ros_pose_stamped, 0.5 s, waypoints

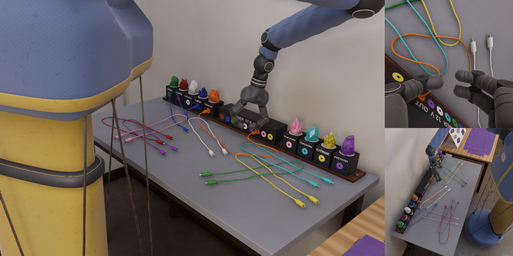R 602 -379 86, -8 17 -98, -30 93 18, 18, tips 0 -21 159, 15 20 160, -15 20 160. Base. Camera -837 -649 723, 86 30 -41, 34 -94 2
pose: {position: {x: 0.6024, y: -0.3790, z: 0.0856}, orientation: {x: 0.157, y: -0.983, z: -0.089, w: 0.027}}
gripper: {position: 0.0180}
thumb: {thumb_x: 0.0000, thumb_y: -0.0208, thumb_z: 0.1588}
index: {index_x: 0.0152, index_y: 0.0199, index_z: 0.1602}
middle: {middle_x: -0.0152, middle_y: 0.0196, middle_z: 0.1602}
base: {forward: 0.0000, left: 0.0000, turn_left: 0.000}

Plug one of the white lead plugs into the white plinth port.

pose: {position: {x: 0.5746, y: -0.3605, z: 0.0914}, orientation: {x: 0.520, y: -0.851, z: -0.064, w: 0.050}}
gripper: {position: 0.0178}
thumb: {thumb_x: 0.0000, thumb_y: -0.0215, thumb_z: 0.1586}
index: {index_x: 0.0152, index_y: 0.0197, index_z: 0.1602}
middle: {middle_x: -0.0152, middle_y: 0.0203, middle_z: 0.1602}
